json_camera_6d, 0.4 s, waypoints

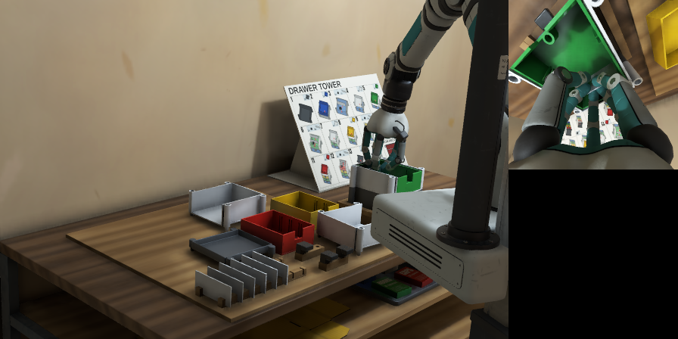R 305 -7 1952, -16 91 38, -69 -38 61, 14, tips 0 -20 146, 10 -4 146, 7 11 149, -7 11 149, -11 -4 146. Base. Camera 1447, 5 -96 -28
{"arm": {"position": [0.305, -0.007, 1.952], "rotation": [-0.703, 0.162, -0.693, -0.693, -0.376, 0.615], "gripper": 0.014, "thumb": [0.000, -0.020, 0.146], "index": [0.010, -0.004, 0.146], "middle": [0.007, 0.011, 0.149], "ring": [-0.007, 0.011, 0.149], "little": [-0.011, -0.004, 0.146]}, "base": [0.000, 0.000, 0.000]}

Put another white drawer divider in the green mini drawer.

{"arm": {"position": [0.306, -0.016, 1.949], "rotation": [-0.703, 0.162, -0.693, -0.693, -0.376, 0.615], "gripper": 0.018, "thumb": [0.000, -0.022, 0.146], "index": [0.013, -0.004, 0.147], "middle": [0.008, 0.012, 0.149], "ring": [-0.008, 0.012, 0.149], "little": [-0.013, -0.004, 0.147]}, "base": [0.000, 0.000, 0.000]}
